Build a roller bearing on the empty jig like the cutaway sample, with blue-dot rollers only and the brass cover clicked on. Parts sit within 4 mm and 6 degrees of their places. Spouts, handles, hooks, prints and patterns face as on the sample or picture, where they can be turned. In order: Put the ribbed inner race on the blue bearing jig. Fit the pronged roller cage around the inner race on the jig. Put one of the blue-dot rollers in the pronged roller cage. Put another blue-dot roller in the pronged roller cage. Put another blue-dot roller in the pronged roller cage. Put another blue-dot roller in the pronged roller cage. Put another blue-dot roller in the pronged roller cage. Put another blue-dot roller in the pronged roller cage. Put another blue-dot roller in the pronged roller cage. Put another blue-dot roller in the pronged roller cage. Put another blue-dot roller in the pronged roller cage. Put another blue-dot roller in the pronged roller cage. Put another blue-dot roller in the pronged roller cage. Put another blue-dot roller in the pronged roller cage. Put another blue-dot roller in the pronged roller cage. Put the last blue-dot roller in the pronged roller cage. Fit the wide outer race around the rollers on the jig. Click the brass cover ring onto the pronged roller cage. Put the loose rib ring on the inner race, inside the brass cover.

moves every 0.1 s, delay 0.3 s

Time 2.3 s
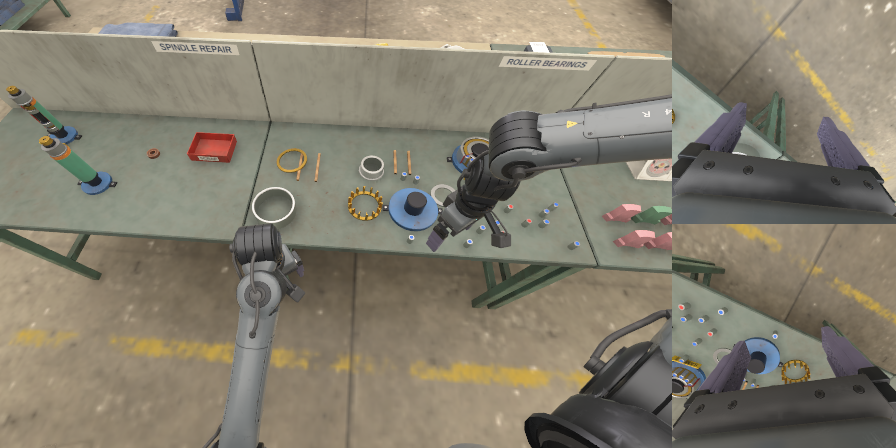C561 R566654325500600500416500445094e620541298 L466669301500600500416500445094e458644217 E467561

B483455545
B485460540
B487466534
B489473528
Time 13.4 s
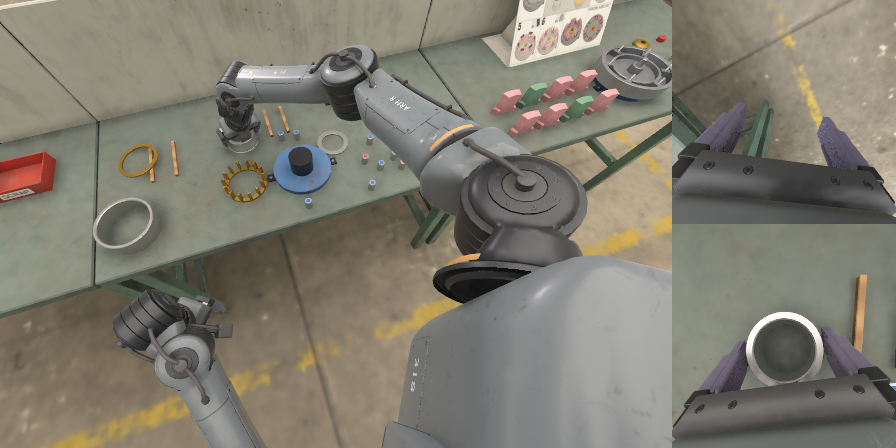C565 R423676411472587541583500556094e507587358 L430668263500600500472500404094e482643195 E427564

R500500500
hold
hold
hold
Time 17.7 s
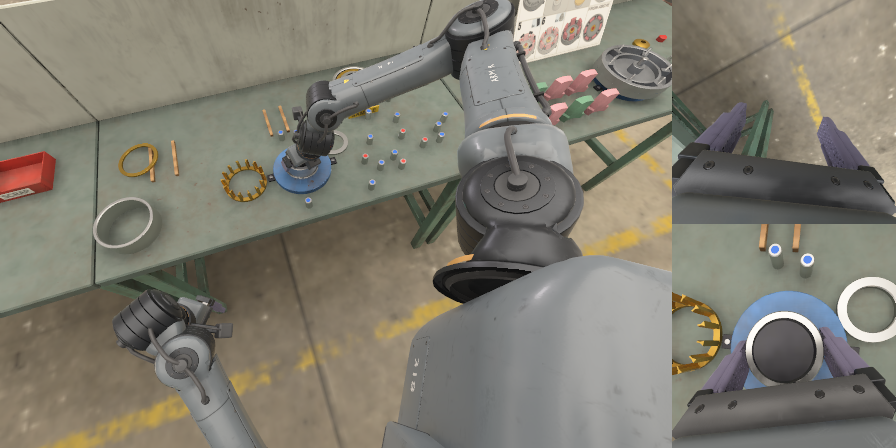C565 R473671383472586542583500556089e558575369 L430668263500600500472500404094e482643195 E427564

hold
hold
hold
hold
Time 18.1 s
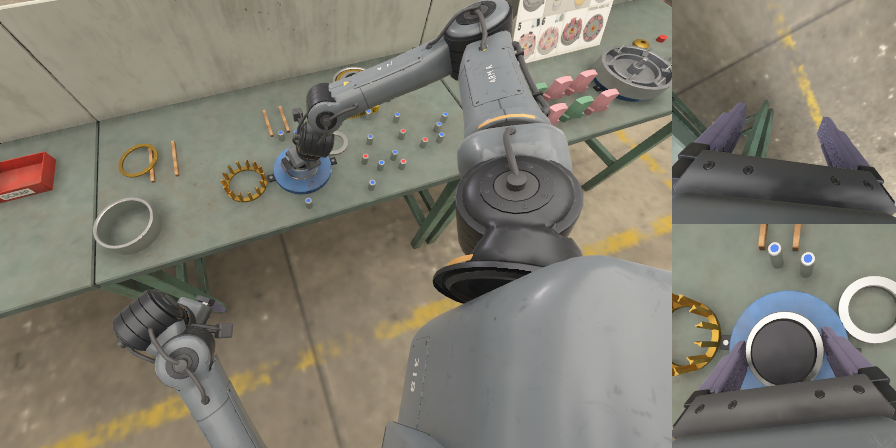C565 R473671384471586542583500556094e558575369 L430668263500600500472500404094e482643195 E427564

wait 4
R500501499
hold
hold
hold
R500497500 L500498500
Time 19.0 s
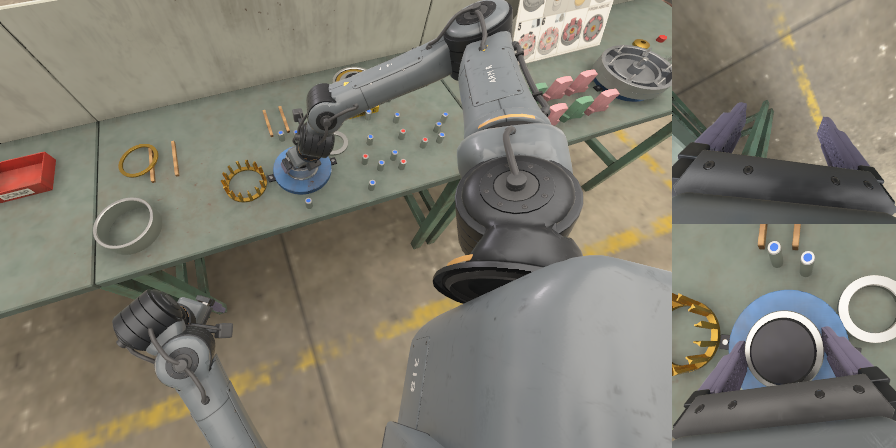C564 R473672383472586542583500556094e558575369 L430668263500600500472500404094e482643195 E427564

R500491500e500490500 L500492500e500492500
R500485500e499483500 L500485500e500485500
R499484501e499482500 L499484501e500483500
R500491500e499490500 L500491500e500489500
R500497500
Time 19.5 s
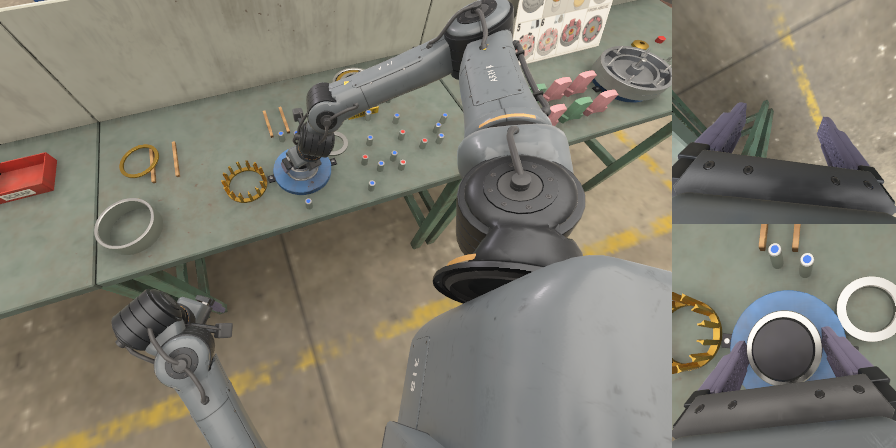C565 R473671383472586542583500556094e558576369 L430668263500600500472500404094e482644195 E427564

hold
hold
hold
hold
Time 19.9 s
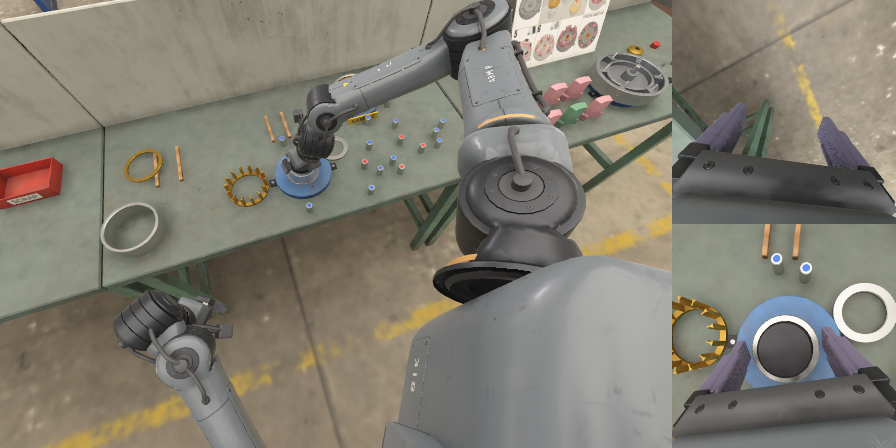C564 R473672383472586542583500556094e558575369 L430669263500600500472500404094e482643195 E427564

R500493500
R498486499499500499460
R489486497494501497460
R479490494489503495460
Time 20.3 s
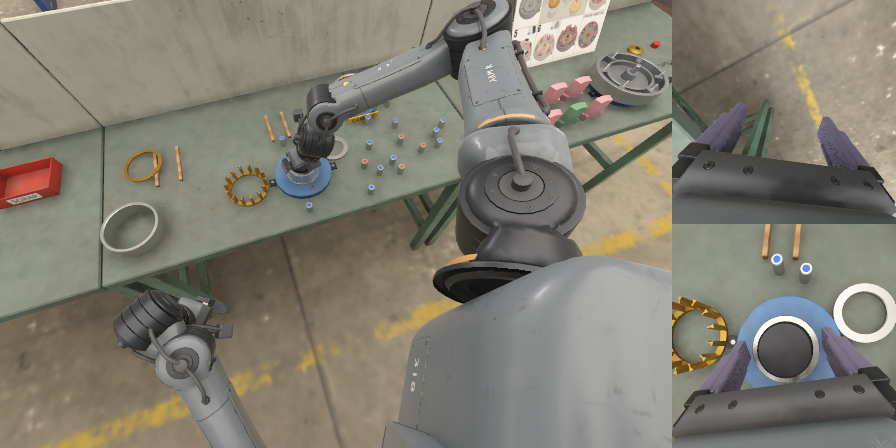C564 R473671383472586542583500556094e558575369 L430668263500600500472500404094e482643195 E427564

R471494492486505493500
R468499490485505492460
R468501489485505492460
R469502489485506491460e448501494
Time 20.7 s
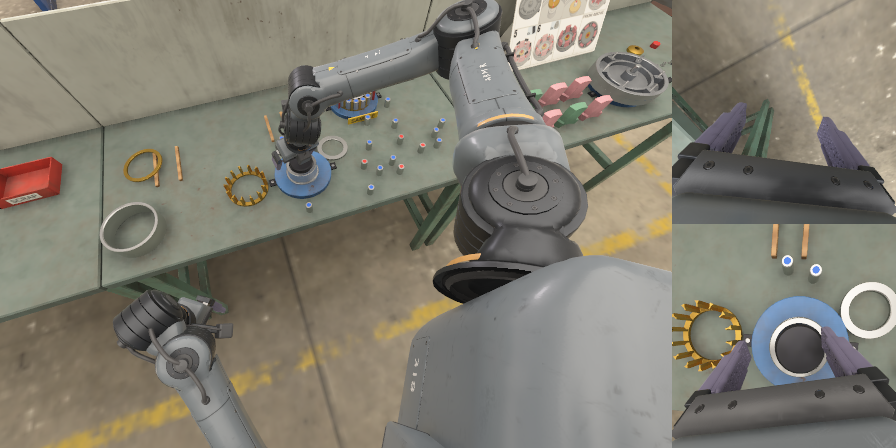C564 R467666381477592533584502554085e553575369 L431668263500600500472500404094e482643195 E427564

R469503490486506491471e446503489
R471504491488505492500e451505486
R481509492491503494500
R488509496495502497500
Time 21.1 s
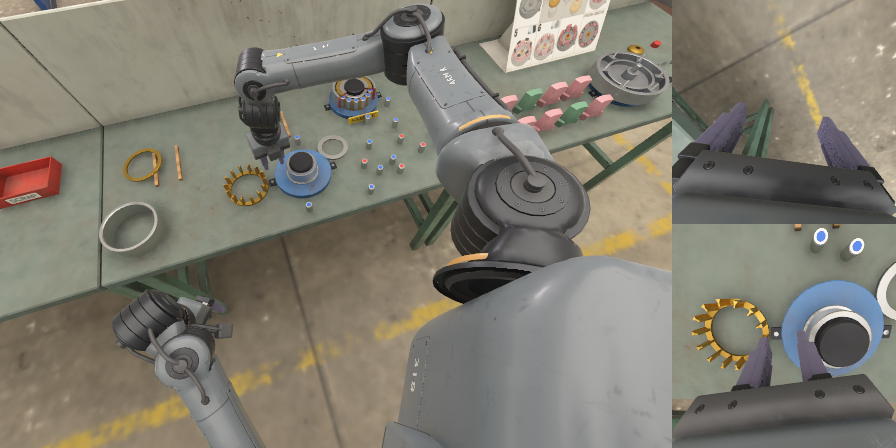C565 R453666377492599512589502546028e531576368 L431668263500600500472500404094e482643195 E427564

R495505499497501499500
hold
hold
hold
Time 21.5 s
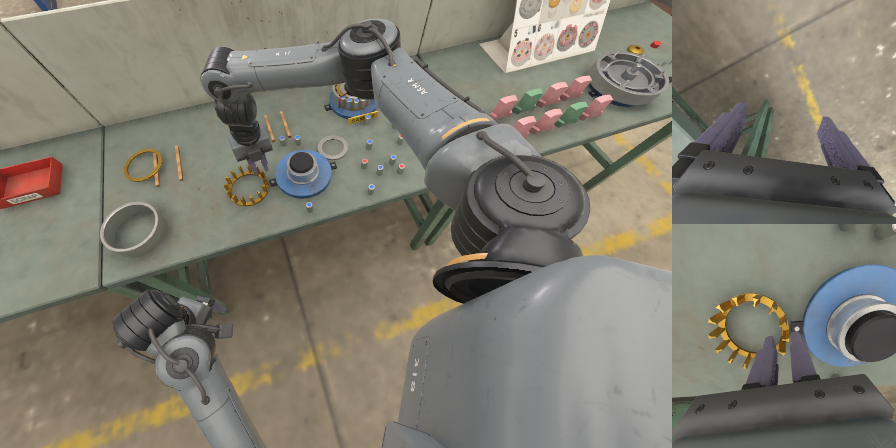C565 R445670374500600500591501542020e514579363 L430668263500600500472500404094e482643195 E427564

R500505500e497497500
R501510501e495497500
R501514501501500500500e496500499
R501517501
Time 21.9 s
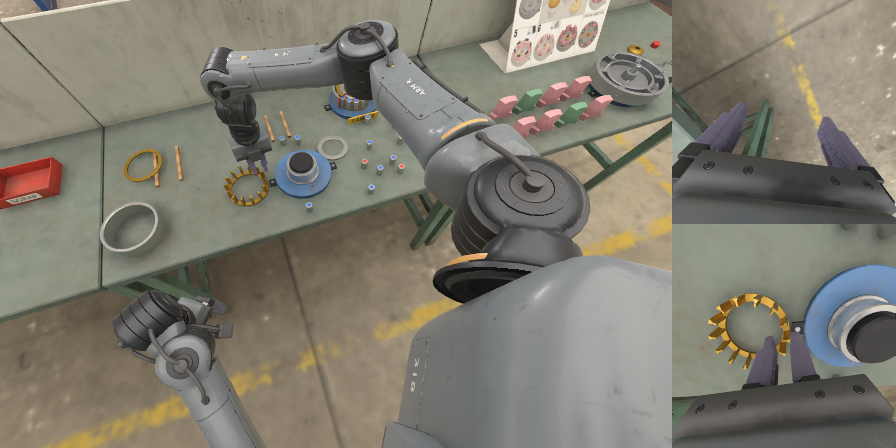C564 R445670374499600499591501542020e513579362 L430668263500600500472500404094e482643195 E427564

R501515500
R500511500
hold
R500501500
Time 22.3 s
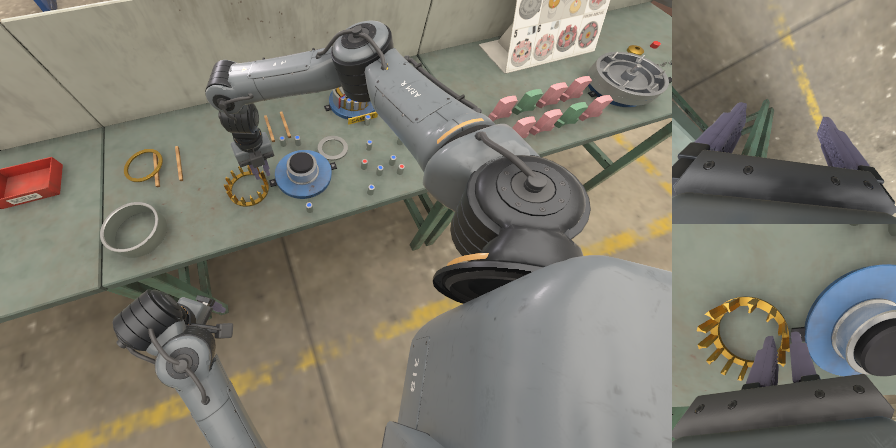C564 R445677374500600500591500542020e512580361 L430668263500600500472500404094e482643195 E427564

R500500500500500500480
hold
hold
hold
hold
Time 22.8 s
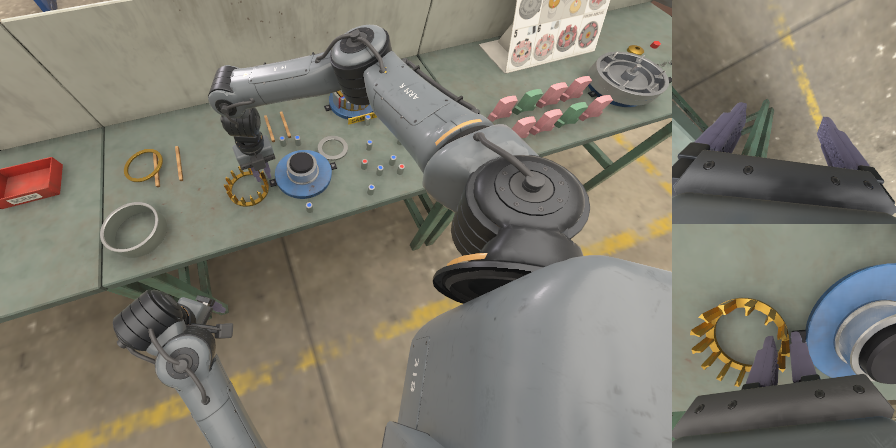C564 R445679374500600500591500542020e511581361 L430668263500600500472500404094e482643195 E427564

hold
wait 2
R500495500
R500489500
R498478500
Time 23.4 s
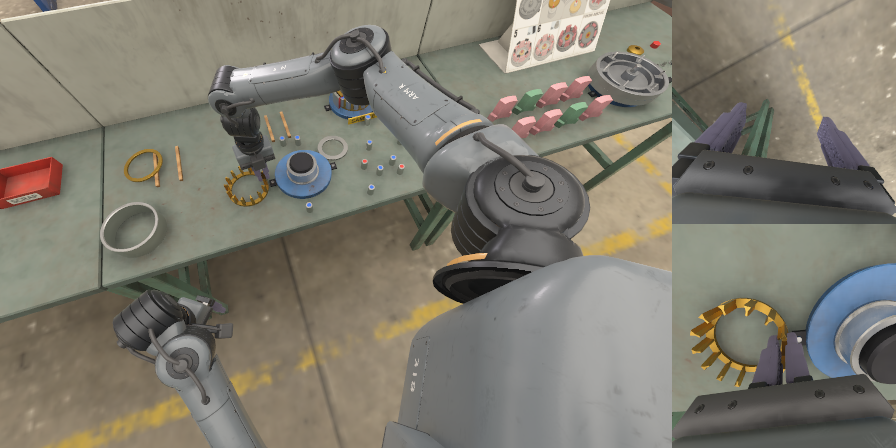C564 R445679374500600500591500542011e511581361 L430668263500600500472500404094e482643195 E427564

R499467501500501501500e505481506
R503457502e510470507
R510455504500502501500e516468507 Le501499500
R524467508499503501500e528471509
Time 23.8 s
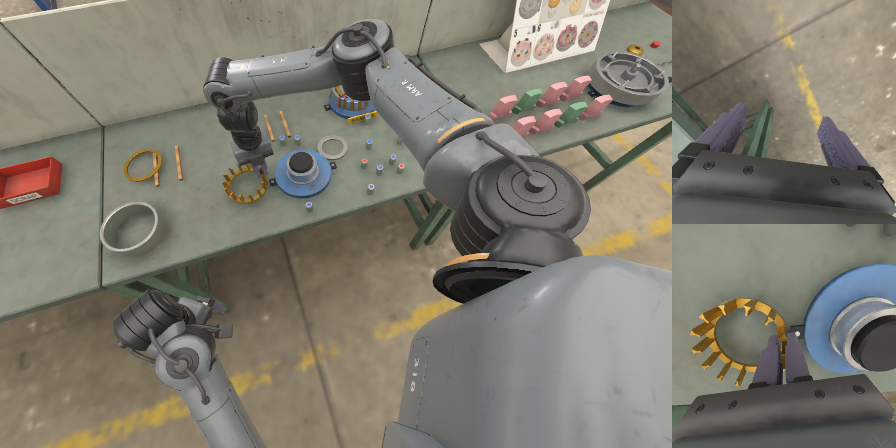C565 R445672374500600500591499542011e512579362 L431668263500600500472500404094e482643195 E427564

R540483512499503500500e540483512
R547493513499503500500e545495511
R548498513500503500500
R546498514500502501500
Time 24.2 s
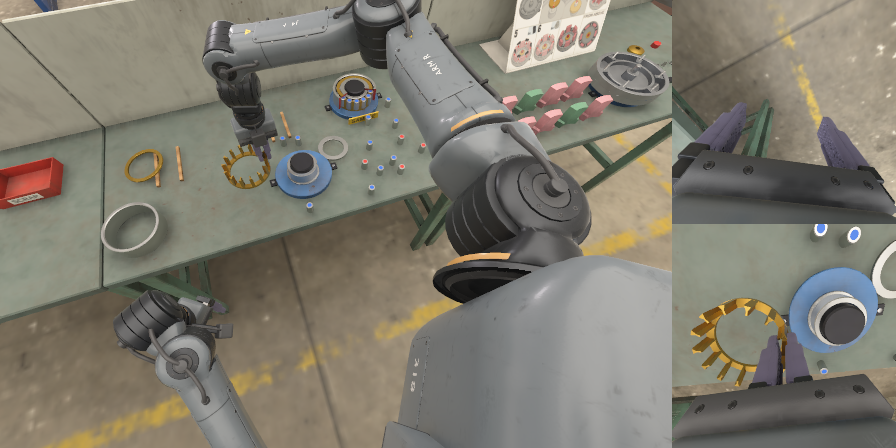C565 R453657377500600500592500539011e519567365 L430669263500600500472500404094e482644195 E427564

R545499514499502501500
R539501513
R531504510500501500500
R520505506
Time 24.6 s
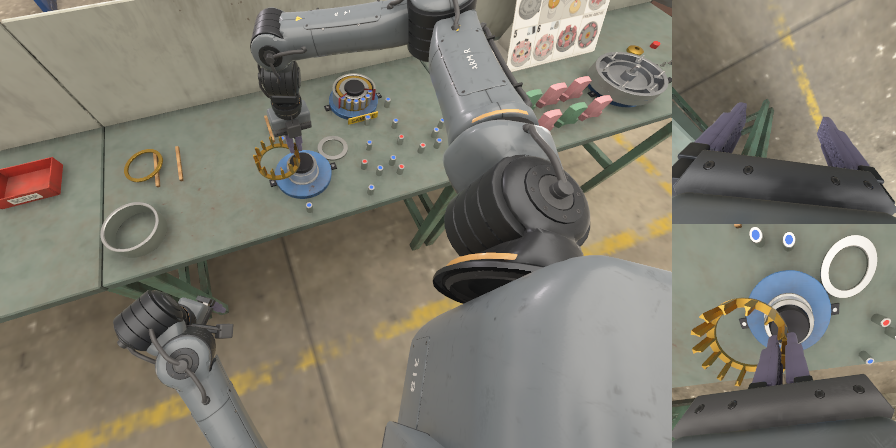C565 R474656383500600500594500535011e540566369 L430669263500600500472500404094e482644195 E427564

R511505503500501501500
R504503502
R501500501
hold
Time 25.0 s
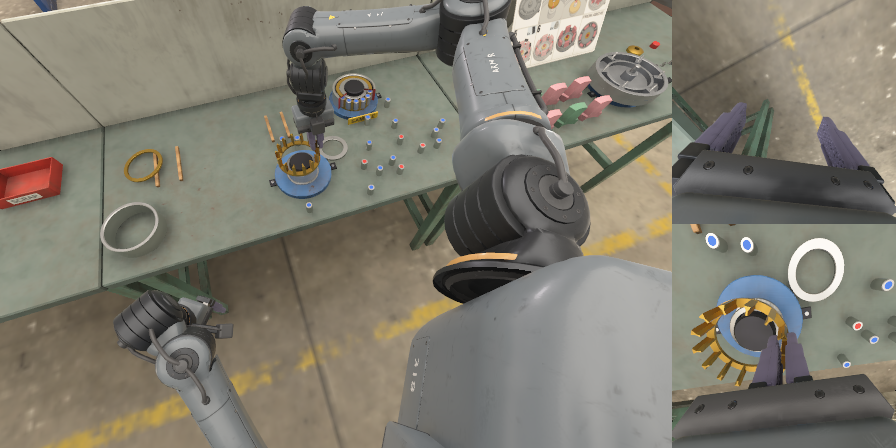C565 R486659386501600500594499534011e552569369 L431669263500600500472500404094e482643195 E427564

hold
hold
hold
R499498501
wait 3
R499505500499500502500
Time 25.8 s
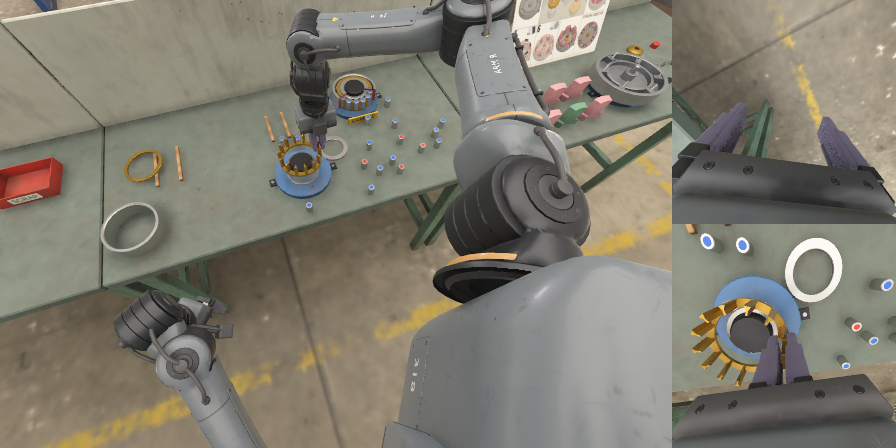C565 R487659387500600500594500533011e554569369 L430669263500600500472500404094e482643195 E427564

R499511500
R501516500500500502500
R500518500
R500519500
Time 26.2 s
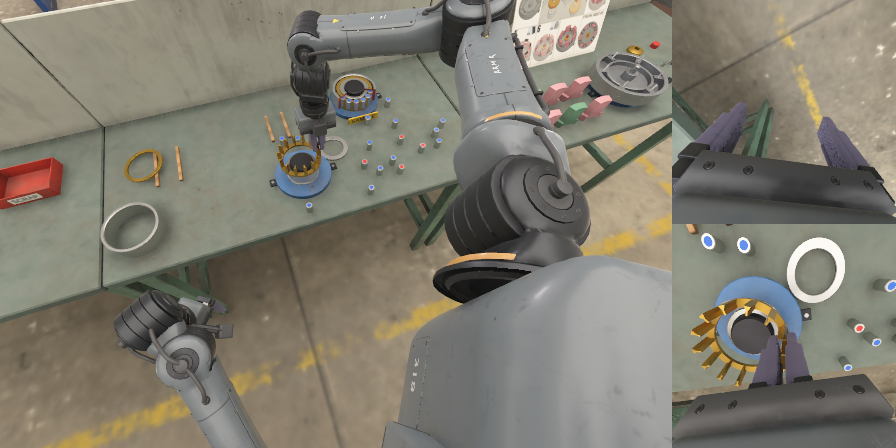C565 R487661387499600499594501533011e554569369 L430669263500600500472500404094e482643195 E427564

R499516501
R499512501
R499509500500500500510
R500505500500500500507
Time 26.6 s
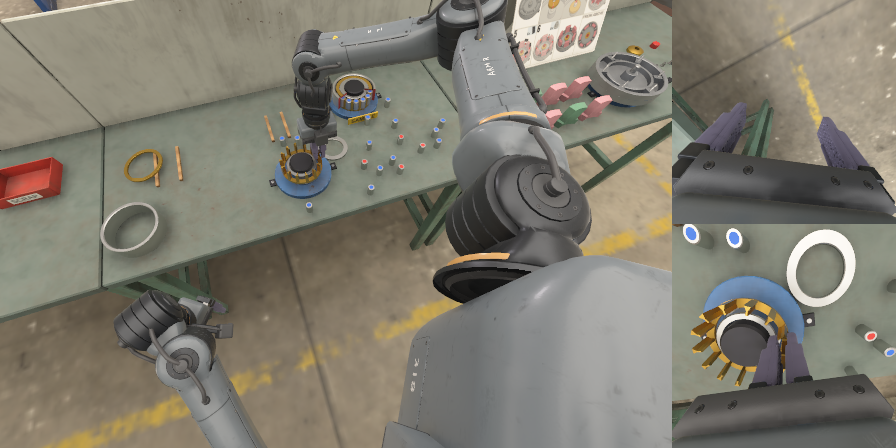C565 R487670386499600500594501533011e553571369 L431669263500600500472500404094e482643195 E427564

hold
hold
hold
hold
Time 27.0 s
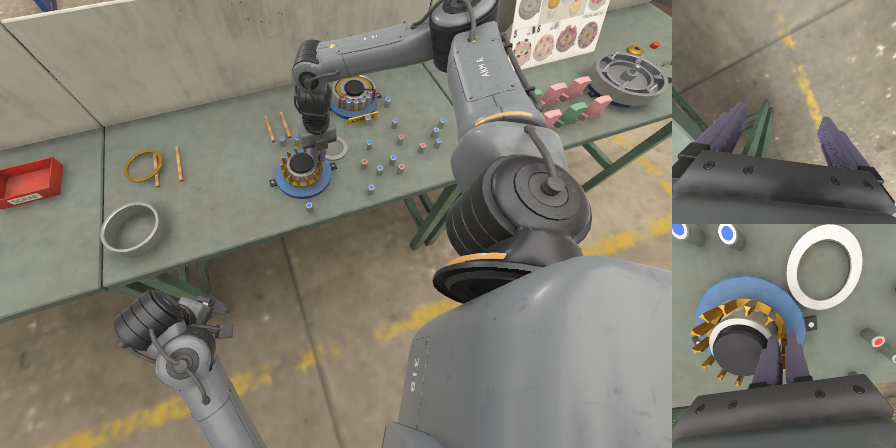C565 R487673386499600500594501533011e551572369 L430669263500600500472500404094e482643195 E427564

hold
hold
hold
hold
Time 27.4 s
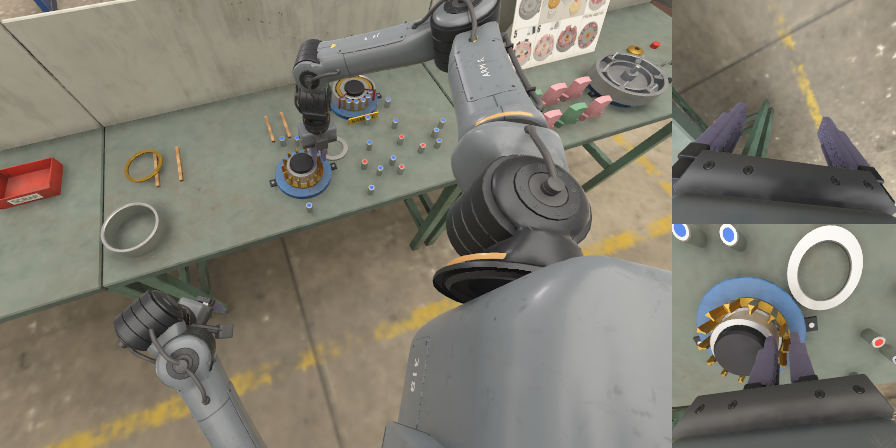C564 R487673387498600500594501533018e551572369 L430669263500600500472500404094e482643195 E427564

hold
R501500499
hold
R500500500
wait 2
R500495500
R499489501500500500518
R494485508
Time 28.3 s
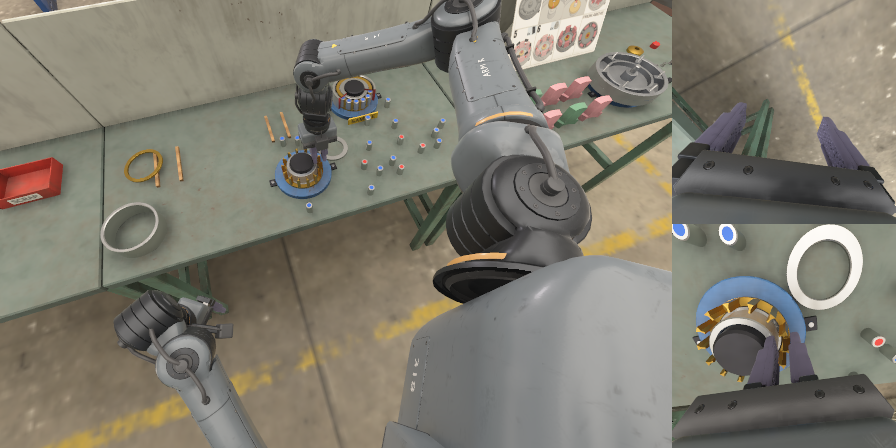C564 R487673386498600500594502533018e551572369 L430669263500600500472500404094e482643195 E427564

R488485516500499500500
R481491527500498499500
R475497535500497499500e459494500
R472500538e452496497
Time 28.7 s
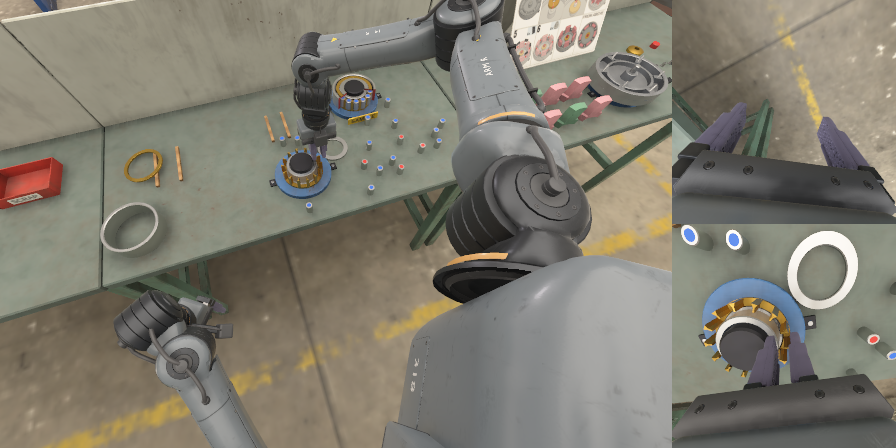C565 R486669388498600500594502533022e551571369 L431669263500600500472500404094e482643195 E427564

R472501538501498500500e450500492
R478508532501497499500
R483515524
R491517513500499500500
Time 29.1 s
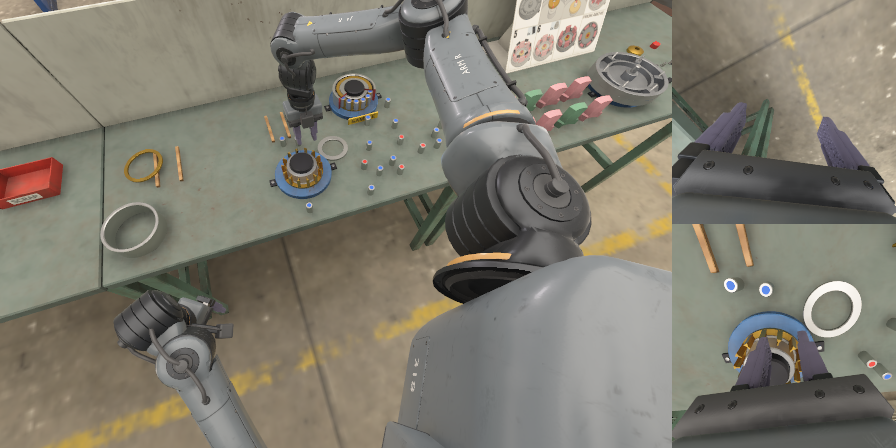C564 R475666402499600499593501536036e535569369 L430669263500600500472500404094e482643195 E427564

R497514505500499500500
R501508502
hold
hold
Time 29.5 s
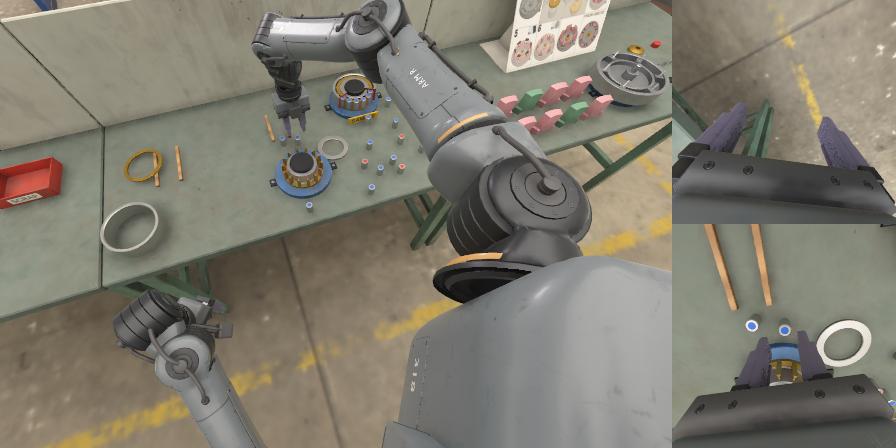C565 R468671412500600499592500539036e517573364 L430668263500600500472500404094e482643195 E427564

hold
R500507501
R500513501
R500515500
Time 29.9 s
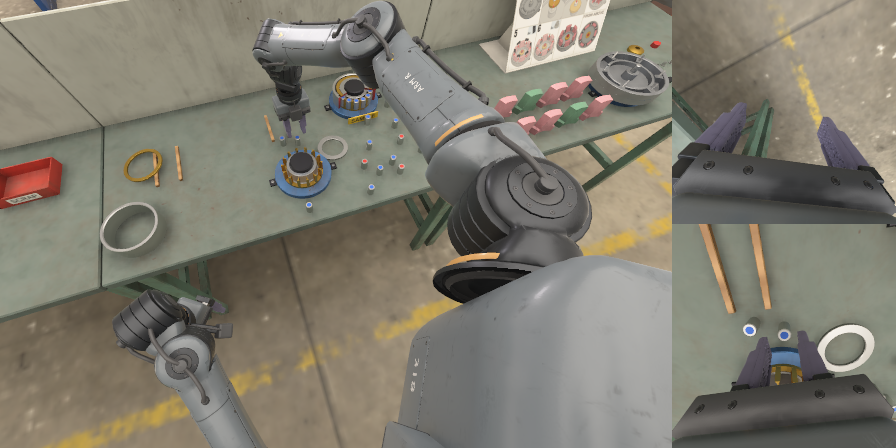C564 R468673413500600500592500540036e516574364 L430668263500600500472500404094e482643195 E427564

R500513500
R500508500
hold
hold
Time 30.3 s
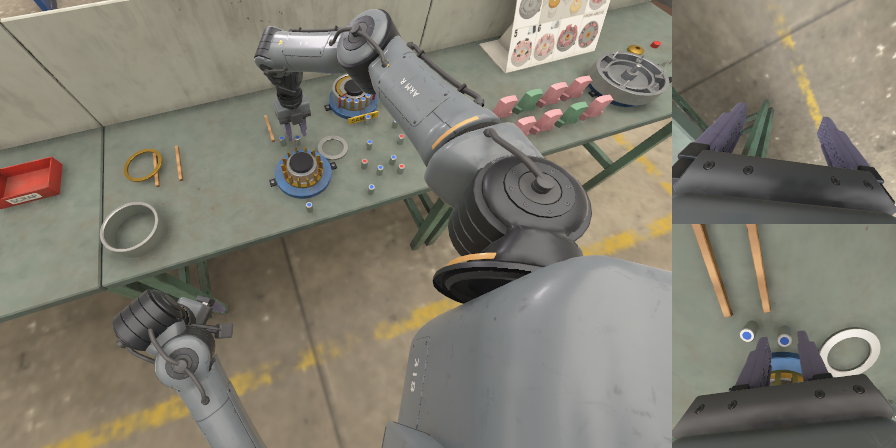C565 R468678413500600500592500540036e514577363 L430668263500600500472500404094e482643195 E427564

R501500500500500500476
hold
R500500500
hold
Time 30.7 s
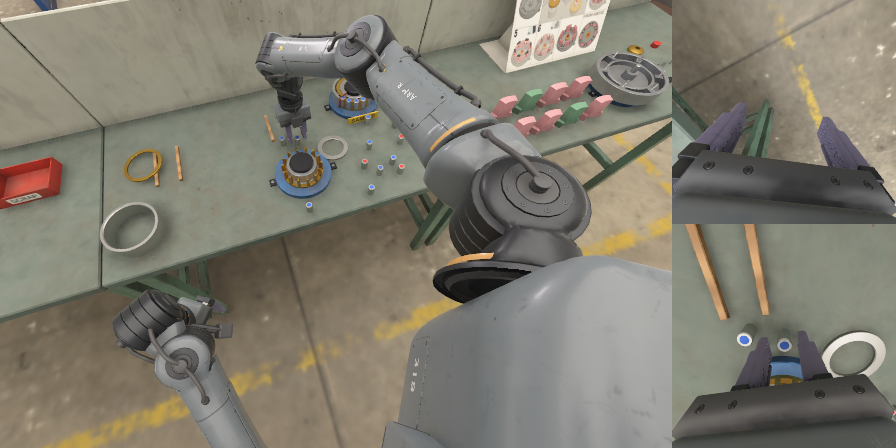C564 R468680413500600500592500540036e514578362 L430668263500600500472500404094e482643195 E427564

hold
hold
hold
R500500500500500500490
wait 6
R500494500
R500485500
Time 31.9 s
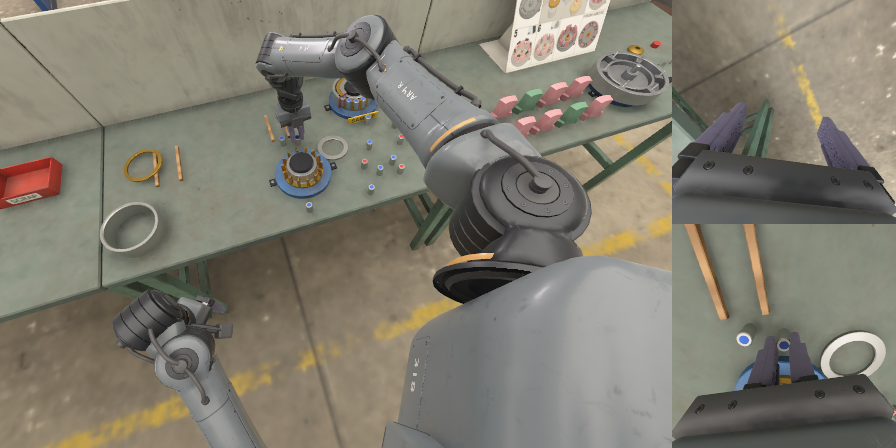C564 R468680413500600500592500540018e514578363 L430668263500600500472500404094e482643195 E427564

R500472501
R500462499
R499461487
R498466474
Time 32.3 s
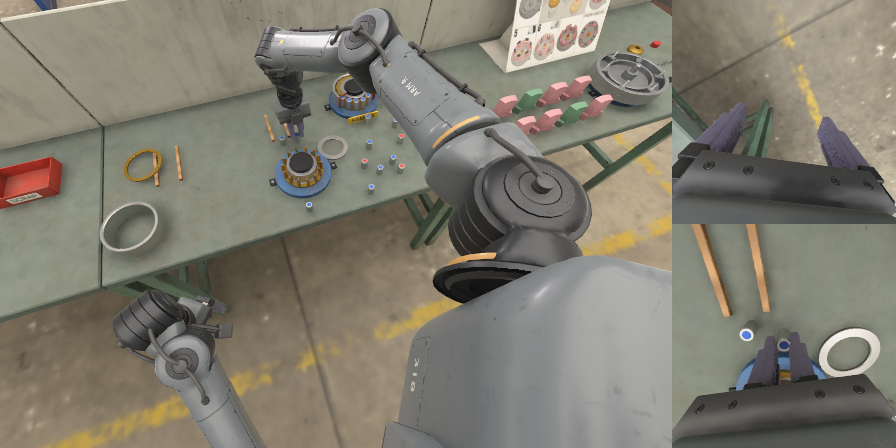C565 R468675413500600500592500540018e515577363 L430668263500600500472500404094e482643195 E427564

R498481464
R497495461
R498503469
R498505481
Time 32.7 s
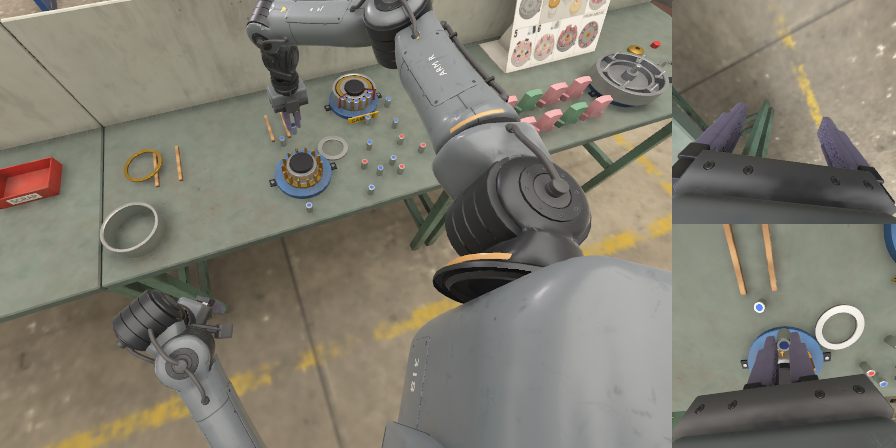C564 R467660405500600500592500540018e524567366 L430668263500600500472500404094e482643195 E427564

R499503492
hold
hold
hold
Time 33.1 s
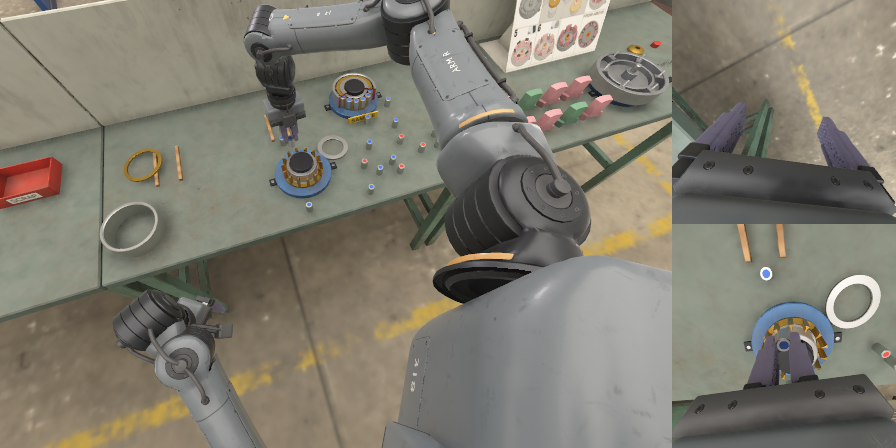C565 R466661394500600500592500540018e530567368 L430668263500600500472500404094e482643195 E427564

R500505500
R500510500
R500513500e496500499
R500515500
R500515501
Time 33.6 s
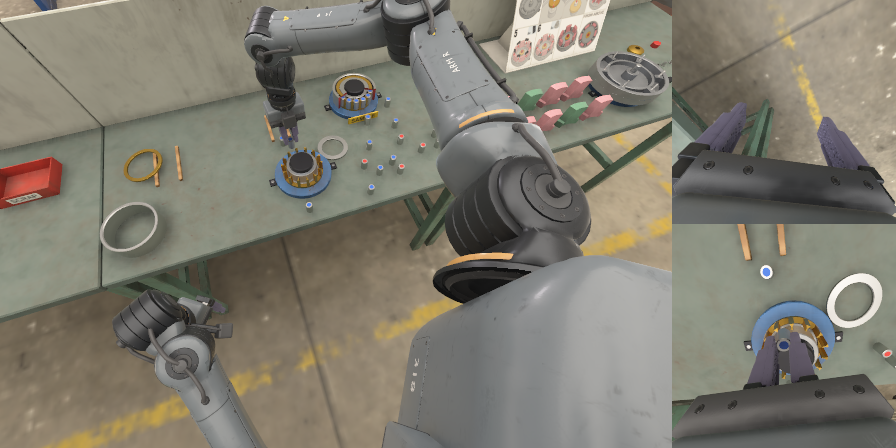C564 R467662394500600500592500540018e530567368 L430668263500600500472500404094e482643195 E427564

R500515500
R500512500
R500509500500500500518
R500505500
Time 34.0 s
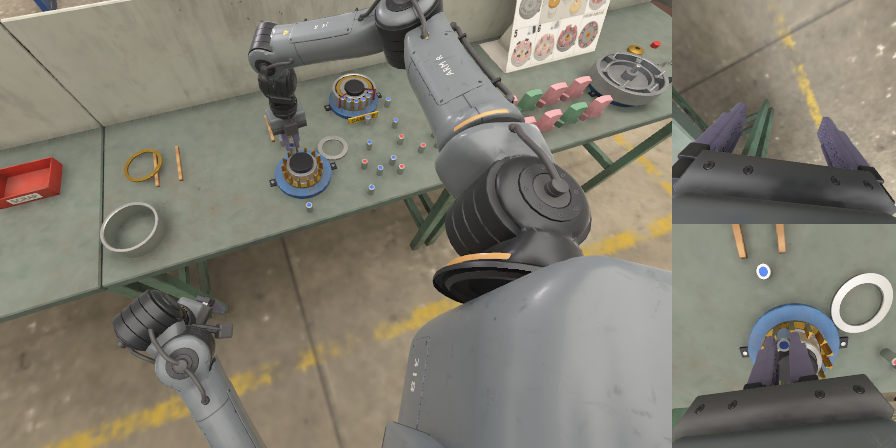C564 R467668394500600500592500540018e528568368 L430668263500600500472500404094e482643195 E427564

R500502500
hold
hold
hold
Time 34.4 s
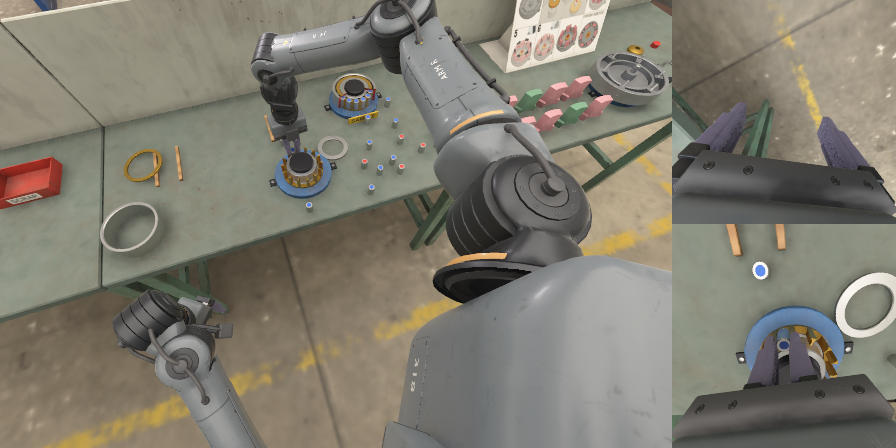C565 R467673394500600500592500540018e527570367 L430668263500600500472500404094e482643195 E427564

hold
hold
R500493500
R499486502500501500500
R493485512500506500500
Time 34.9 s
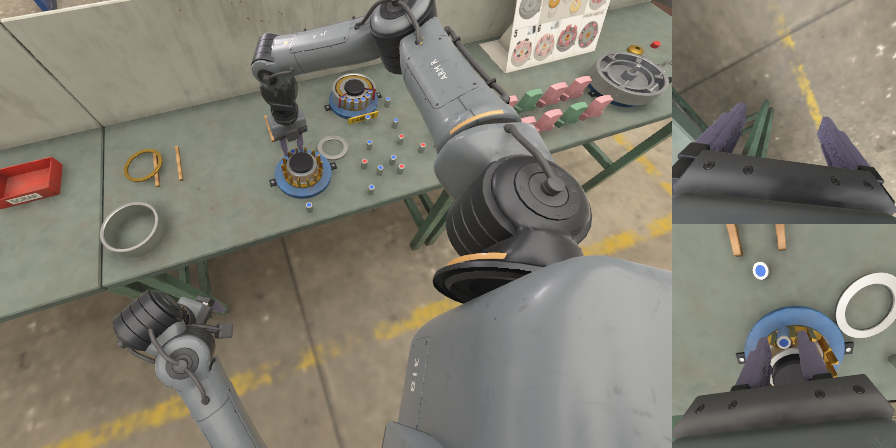C564 R467673394500600500592500540036e527570367 L430668263500600500472500404094e482643195 E427564

R487488523500511500500
R481493530500515500500
R479499533500517500500
R482508528501517500500
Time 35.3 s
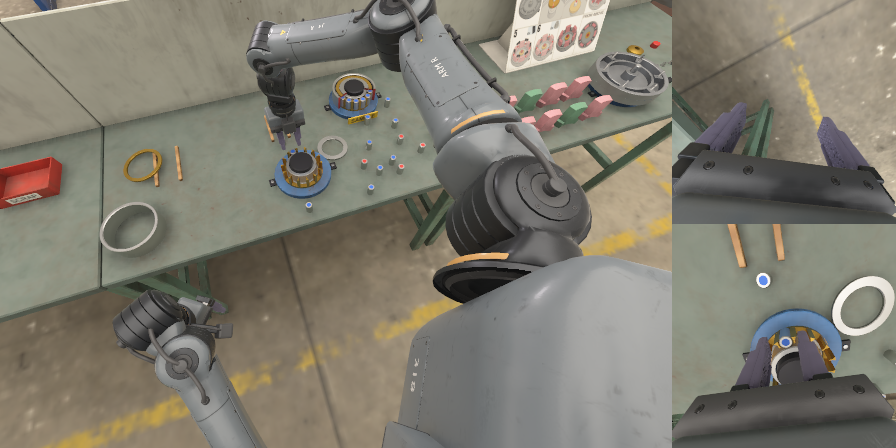C564 R465668397500600500594500534036e526569367 L431668263500600500472500404094e482643195 E427564

R487514521501515500500
R494516512501511500500
R497514505501507500500
R500508503
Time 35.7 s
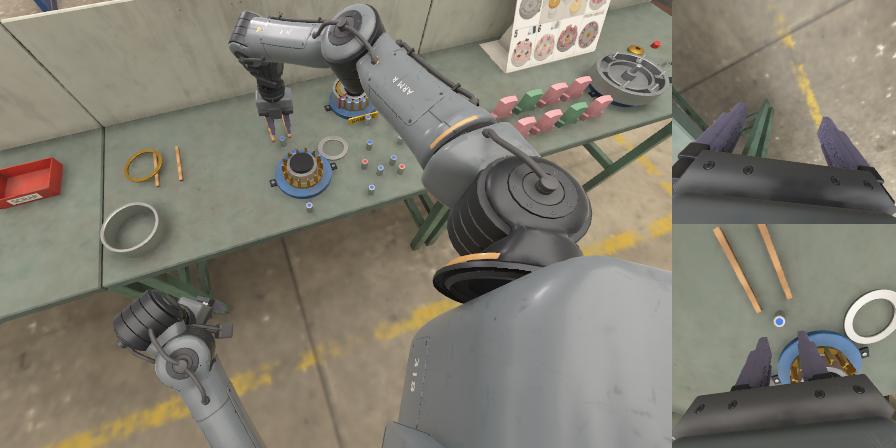C564 R457669410500600500600500510036e508574360 L430668263500600500472500404094e482643195 E427564

hold
R500500501
hold
R500502500
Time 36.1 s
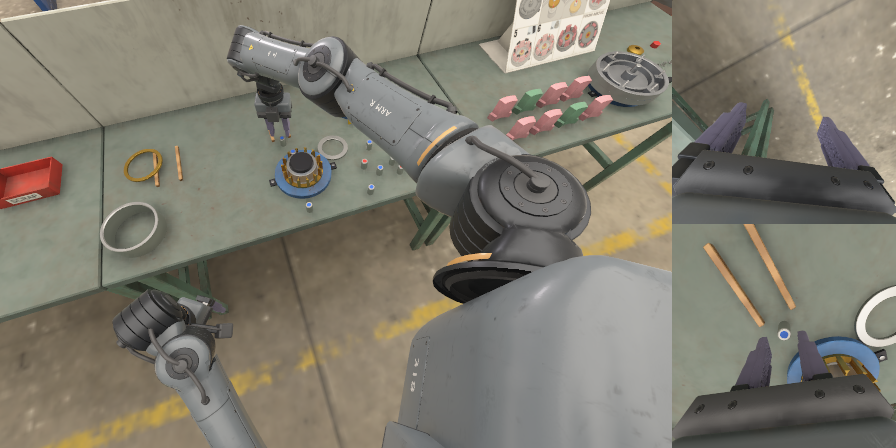C565 R455673412500600500600500501036e499582354 L430668263500600500472500404094e482643195 E427564

R500507501
R501513501
R500515500
R500513500
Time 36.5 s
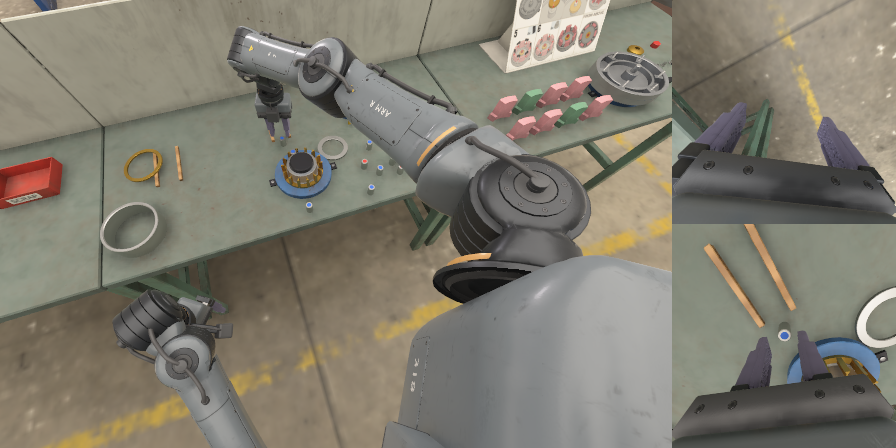C564 R455674412500600500600500501036e499582354 L430668263500600500472500404094e482643195 E427564

R499508500
R500503501
hold
R500499500500500500476
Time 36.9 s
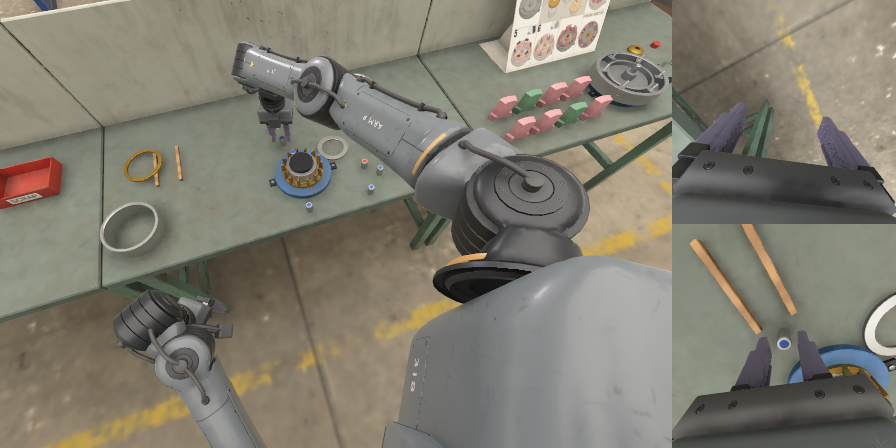C565 R455680412500600500600500501036e497587351 L430668263500600500472500404094e482643195 E427564

hold
R500500500
hold
hold
hold
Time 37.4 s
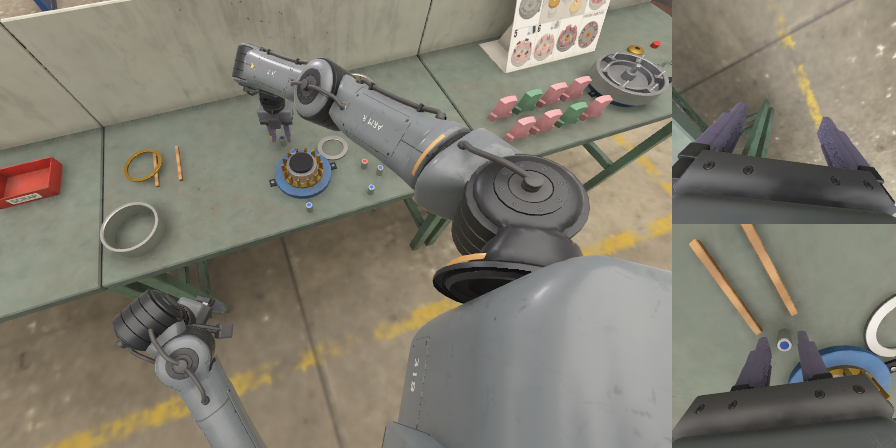C564 R455680412500600500600500501036e497587351 L430668263500600500472500404094e482643195 E427564

hold
hold
hold
R500500500500500500490
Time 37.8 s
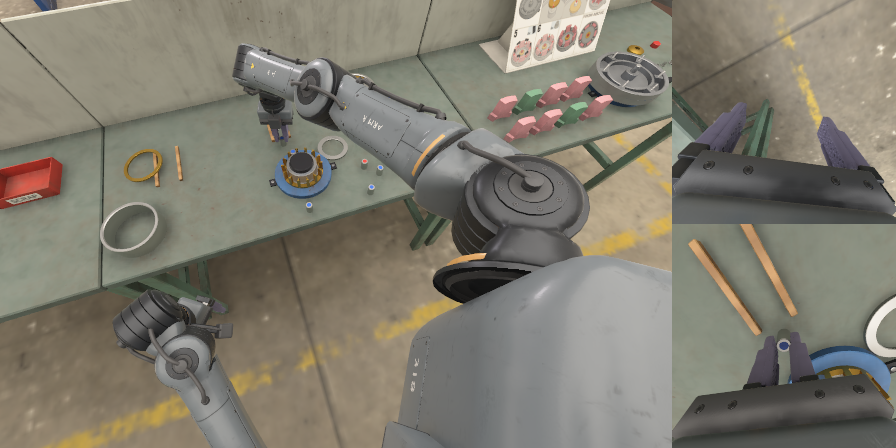C564 R455680412500600500600500501018e497588351 L430668263500600500472500404094e482643195 E427564

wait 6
R500493500
R500483500
R500469500
R503459498
R511464490
R518473483
